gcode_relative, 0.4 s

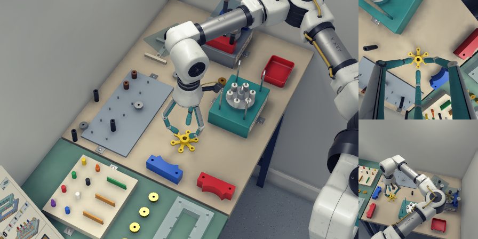R 516 -111 58, 0 0 -100, -21 98 0, 37, tips 0 -25 199, 21 13 200, -22 12 200. Base. Camera 48 793 1439, 29 -53 -80, -85 -52 4

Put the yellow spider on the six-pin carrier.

G91 G1 X0.6 Y-0.1 Z-0.9 A0.0 B0.0 C0.0 S37.0
